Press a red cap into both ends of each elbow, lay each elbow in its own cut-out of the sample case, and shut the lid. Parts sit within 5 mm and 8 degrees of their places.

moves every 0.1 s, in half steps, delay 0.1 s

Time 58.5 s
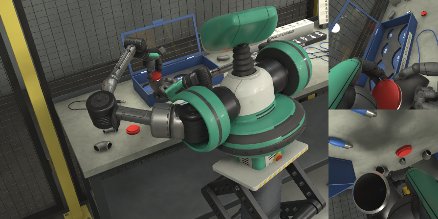C534 R469714613434498575447572455048t517519624i526580625m506584626r490543555l478542550e587694622 L465699608497600505460503408059t515490624i524417626m506416625r490458556l478458551e428670506

Lt500505500i500495500m500494501r500500503l501502502
Lt500505500m500494501r500501504l500501503
Lm500498500r500503505l501502506
Lt500501500r500501505l500501504
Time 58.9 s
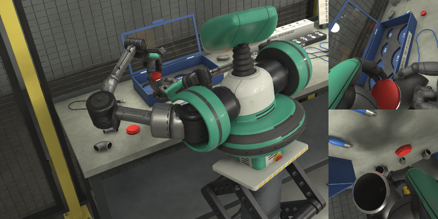C534 R469714613433498575447572455048t517519624i526580625m506584626r490543555l478542550e587694622 L465699607497600505460503408070t515496624i524412626m506410625r490459560l478460554e428670506

Lr500500504
Lm500501500r500499503l500500502
L501494498r500500502
L501486498r500500502
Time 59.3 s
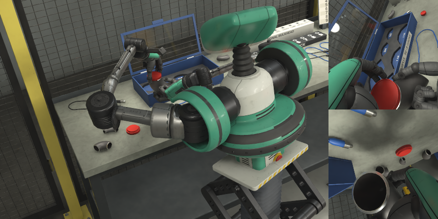C534 R469714613434498575447572455048t517519624i526580625m506584626r490543555l478542550e587694622 L465699607497600505460503408069t515496624i524412626m506411625r490459565l478460558e428670506

L503478505l501500501
L510472516
L515478529
L520492538l500501501
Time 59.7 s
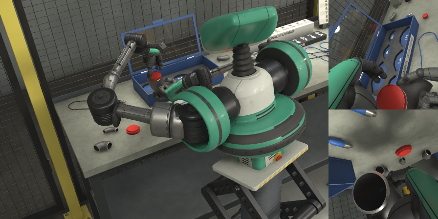C534 R469714613434498575447572455048t517519624i526580625m506584626r490543555l478542550e587694622 L466695610497600505460503408069t515496624i524412626m506411625r490459566l479460559e429668509

L517508536e515492534
L510518522
L503526508t501498500
L502532501t501495501
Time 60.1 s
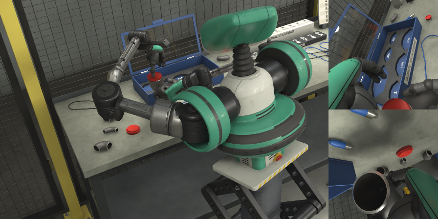C534 R470715614434498575447572455047t517520624i527580625m506584626r490543555l478542550e588695622 L468697616497600504460502408073t514500624i524412626m506411625r490459566l479461560e432667515

Rt501534489i495480497 L501534498t502493501
L501530498t503492501
L501526498t504489501
Lt505488501
